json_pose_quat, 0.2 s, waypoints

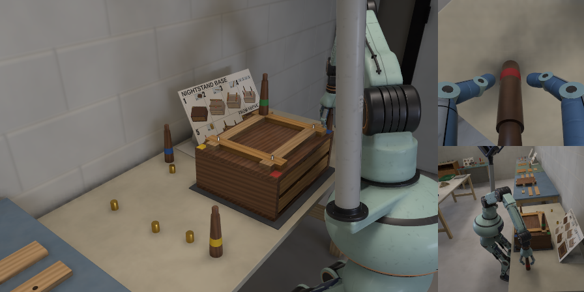R 434 -383 81, 0 0 -100, 71 70 0, 49, tips 0 -32 146, 29 16 147, -28 17 147. Base. Camera -499 819 752, 73 -50 -47, -57 -82 -1
{"arm": {"position": [0.434, -0.383, 0.081], "rotation": [0.000, 0.387, 0.922, 0.001], "gripper": 0.049, "thumb": [0.000, -0.032, 0.146], "index": [0.029, 0.016, 0.147], "middle": [-0.028, 0.017, 0.147]}, "base": [0.000, 0.000, 0.000]}

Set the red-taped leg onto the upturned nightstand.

{"arm": {"gripper": 0.040, "thumb": [0.000, -0.028, 0.146], "index": [0.024, 0.014, 0.147], "middle": [-0.024, 0.014, 0.147]}}
